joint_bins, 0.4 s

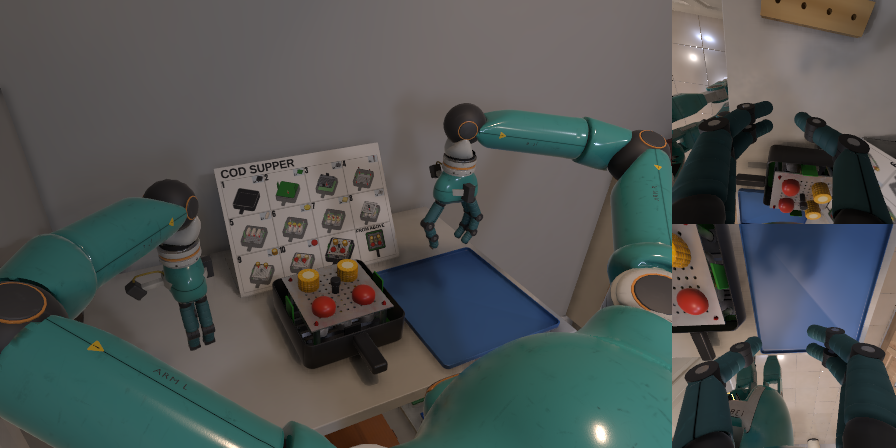R joints 115 84 -75 110 -69 97 -28, 439 -264 202, -1 0 -100, -15 -99 0, 50, tips 0 -34 145, 12 33 146, -12 33 147. L joints 133 73 -107 98 -64 80 41, 501 238 164, 0 -1 -100, 100 -8 0, 24, tips 0 20 145, 12 -20 147, -12 -20 146. Torso joints 438. Base. Camera -96 362 712, 71 -47 -52, -55 -83 0

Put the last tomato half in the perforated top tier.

done
